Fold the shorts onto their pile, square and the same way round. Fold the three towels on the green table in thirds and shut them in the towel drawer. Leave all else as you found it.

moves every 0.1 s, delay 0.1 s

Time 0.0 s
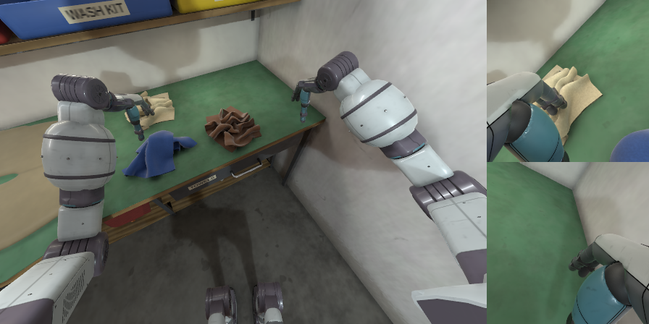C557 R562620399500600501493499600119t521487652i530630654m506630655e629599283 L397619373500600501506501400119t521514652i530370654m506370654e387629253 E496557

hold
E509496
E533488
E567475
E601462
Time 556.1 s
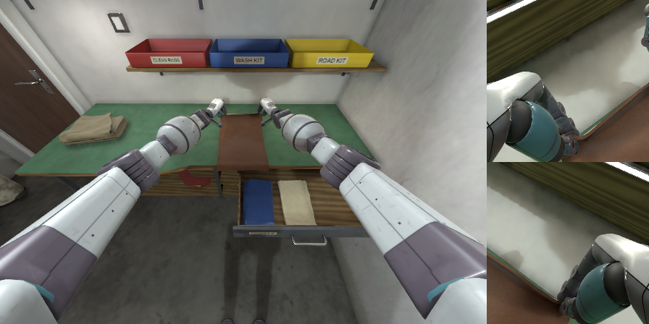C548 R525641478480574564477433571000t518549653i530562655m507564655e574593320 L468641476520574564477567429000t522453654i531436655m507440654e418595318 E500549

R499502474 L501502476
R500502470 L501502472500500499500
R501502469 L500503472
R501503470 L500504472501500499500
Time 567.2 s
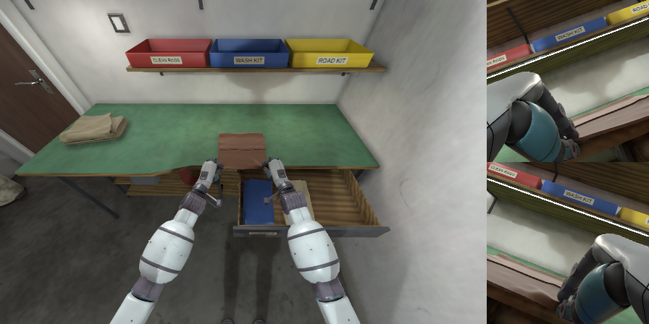C548 R527661381472564572500426567000t522545654i530564655m506562655e572659215 L469661381527561574500577436000t522456654i530439654m506438654e413656217 E500549

hold
Ri499479490m501488493 Lm501507496
Lm500508496
hold
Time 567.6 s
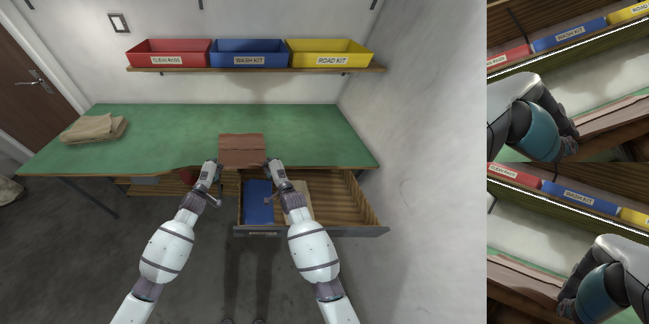C548 R527661382472564572500426567000t522547654i530561654m508562655e572659216 L469661381527561574500577436000t522452653i531438655m506439653e414656217 E500549

hold
hold
R501500498t503531486i498485492m500491494
R501501497t501510495i499504499m499508499
Rt500481500i500523502m499524501
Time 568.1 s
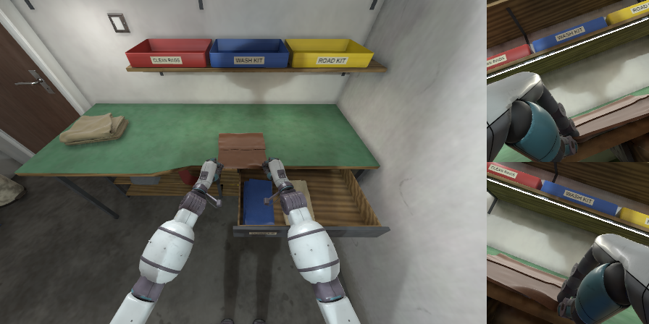C548 R527661381472564572500426567000t521547653i528562654m506561654e572659215 L469661381527561574500577436000t522452653i531438655m506440653e413656217 E500549

Rt499468501i502529501m500538502
R501500501t498464501i501533500m500532500
Rt499481500i501520499m500517499
R500501501t500495500i500509500m500504499
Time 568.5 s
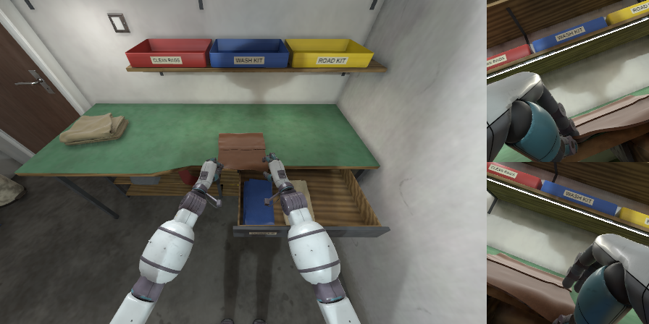C548 R528661381472564572500426567058t521518653i530595655m506598655e572659215 L469661381527561574500577436000t521452653i531438655m506440653e413656217 E500549

Ri500501500
R500501500m500499500
Rt500501500
R500501501
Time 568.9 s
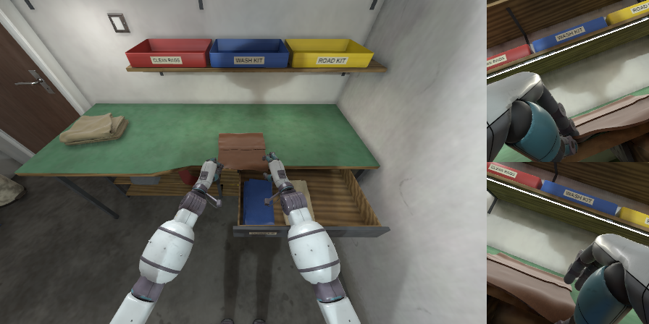C548 R528662381472564572500426567061t521517654i530599654m506599655e572659215 L469661381527561574500577436000t521452653i531438655m506440653e413656217 E500549

R500501501
R500501501
R500502501
hold
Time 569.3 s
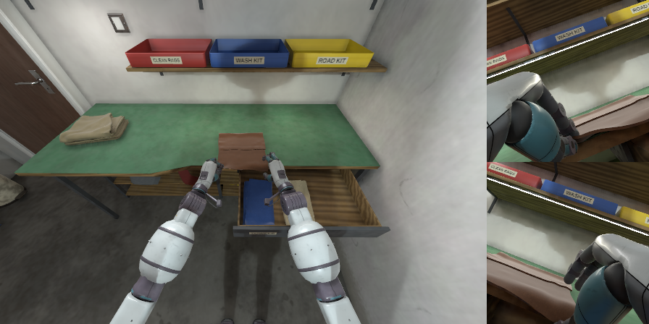C548 R528662381472564572500426567061t521517654i530598654m506599655e572659215 L469661381527561574500577436000t521452653i531438655m506440653e413656217 E500549

R500501501
R500501501
hold
R500501501
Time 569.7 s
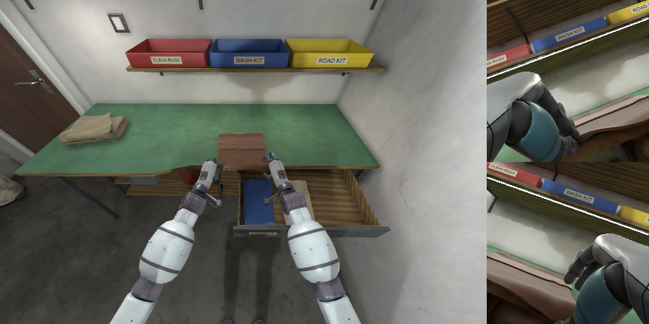C548 R528663382472564572500426567061t521517654i530598654m506599655e572659216 L469661381527561574500577436000t521452653i531438655m506440653e413656217 E500549

hold
hold
R500500500
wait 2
R500503501499500500500t500496500i500504500m500503500
R499505501498500500500t500494500i500506500m500505500
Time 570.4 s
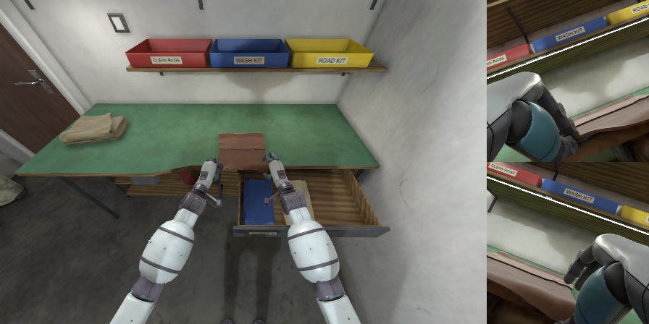C548 R528663382472564571500426567061t521517654i530599654m506599655e572659216 L469661381527561574500577436000t521452653i531438655m506440653e413656217 E500549

R498506502498500500500i500505500m500505500
R498506504497500500500
R499505507
R499503509498500500500
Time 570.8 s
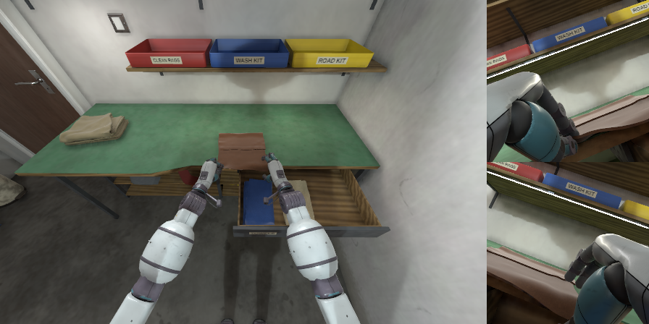C548 R527666383472567569500428570072t521512654i530604654m506604655e572659217 L469661381527561574500577436000t521452653i531438655m506440653e413656217 E500549

R499502510
R500500510
R500500509
R500499508
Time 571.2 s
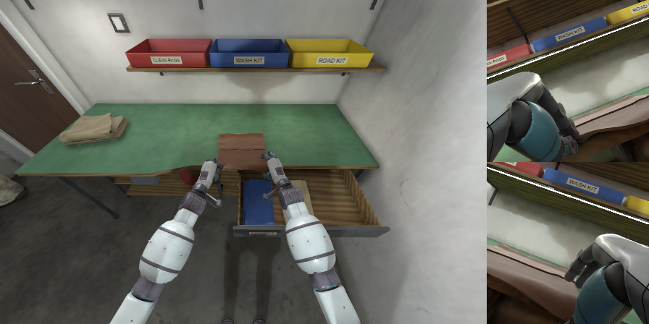C548 R527666388472568568500429570072t521512654i530604654m506604655e571659221 L469661381527561574500577436000t521452653i531438655m506440653e413656217 E500549

R500499505
R500499504
hold
hold
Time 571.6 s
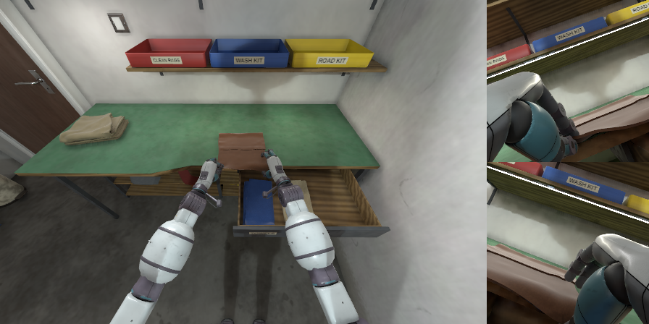C548 R527666390472568568500429570072t521512654i530604654m506604655e571659224 L469661381527561574500577436000t521452653i531438655m506440653e413656217 E500549

hold
R501498499499500500500t501504500i500496500m500496500
R501497498t501505500i500495500m500495500
R500496497i500495500m500495500
R500497497t500504500i500495500m500495500
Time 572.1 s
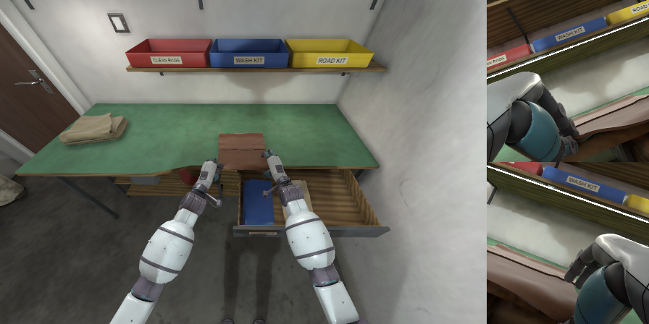C548 R527665389472568568500430571066t521514654i530601654m506601655e572659224 L469661381527561574500577436000t521452653i531438655m506440653e413656217 E500549

R500497497t500504500i500495500m500495500
R500498497i500495500m500495500
R500498497t500504500i500495500m500495500
R500498497t500504500i500495500m500495500
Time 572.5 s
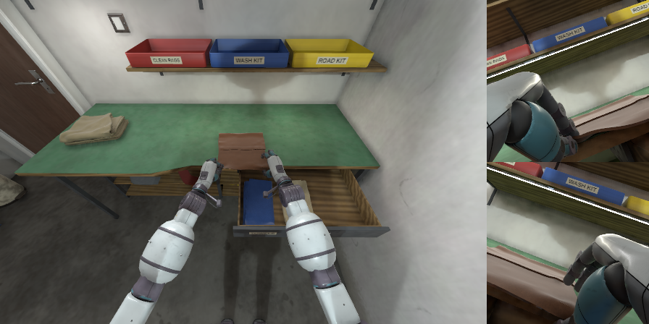C548 R527664388472568568500430571056t522519654i530595654m506595655e572659223 L469661381527561574500577436000t521452653i531438655m506440653e413656217 E500549

R500498497t500504500i500495500m500495500
R500498497t500505500i500495500m500495500
R500498497t500505500i500495500m500495500
R500498496t500505500i500495500m500495500
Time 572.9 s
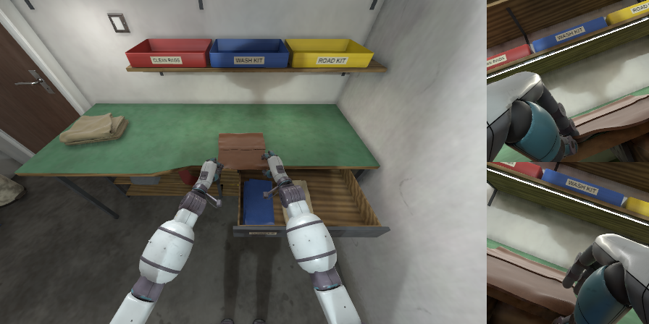C548 R527663387472568568500430571045t522523654i530589654m506589655e572659222 L469661381527561574500577436000t521452653i531438655m506440653e413656217 E500549

R500498496t500505500i500495500m500495500
R500498497t499506500i500495500m500495500
R500498497t499506500i500495500m500495500
R500498497t500506499i500495500m500495500
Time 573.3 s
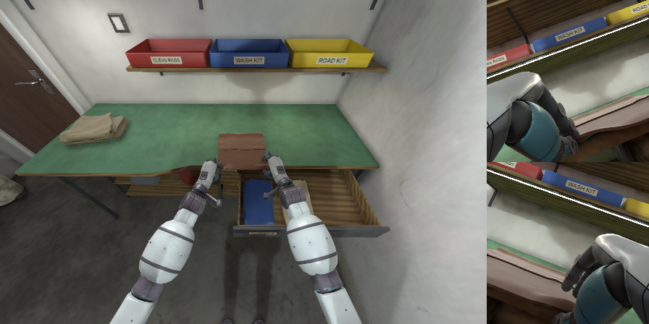C548 R527662385472568568500430571033t522529654i530583654m506583655e572659220 L469661381527561574500577436000t521452653i531438655m506440653e413656217 E500549

R500498496t500506500i500495500m500495500
R499499496t500505500i500495500m500495500
R500499497t500504500i500495500m500495500
R500499497t500505500i500495500m500495500
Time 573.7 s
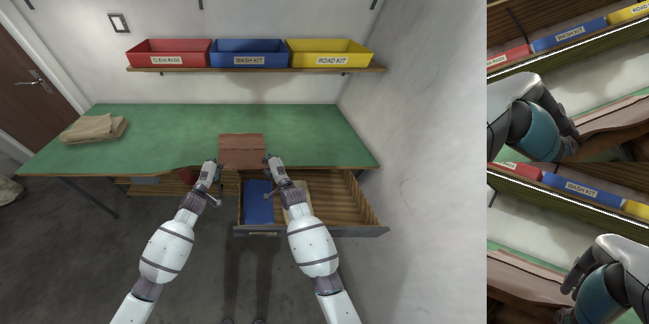C548 R527662384472568568500430571020t521536654i530577655m506577655e572659219 L469661381527561574500577436000t521452653i531438655m506440653e413656217 E500549

R500499497t500506500i500495500m500495500
R500499497i500495500m500494500
R500498497t500506500i500495500m500494500
R500498497t500506500i500495500m500494500
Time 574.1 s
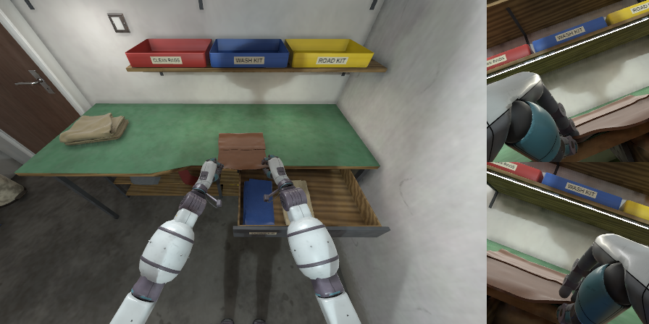C548 R527661382472568568500430571008t522542654i530571655m506571655e572659218 L469661381527561574500577436000t521452653i531438655m506440653e413656217 E500549

R500499498t500506500i500494500m500494500
R500499498t500506500i500494500m500494500
Rt500507499i500493499
Rt500509499m500497499
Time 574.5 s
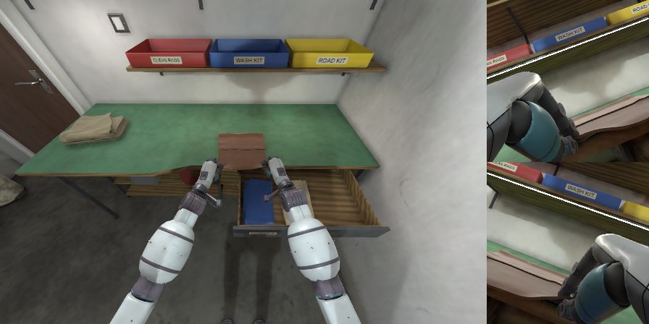C548 R527661381472568568500430571000t522546654i530567656m506564655e572659217 L469661381527561574500577436000t521452653i531438655m506440653e413656217 E500549

Rt501518494i499488495m501494497
Rt503530489i499480492m501490495
Rt504540482i498472487m501487493
hold
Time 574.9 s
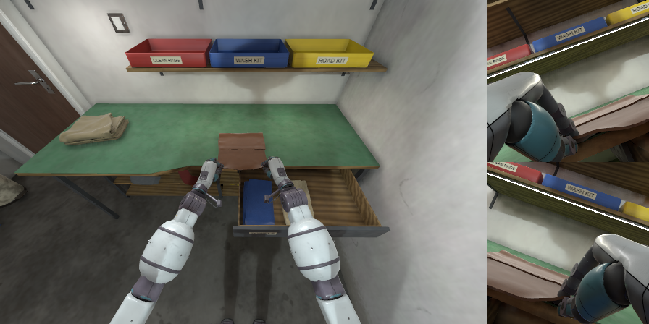C548 R527661381472568568500430571000t522548655i531566656m506561655e572659217 L469661381527561574500577436000t521452653i531438655m506440653e413656217 E500549

Ri496474488
hold
hold
Rm503491495
R500499500 L500498501e495499502
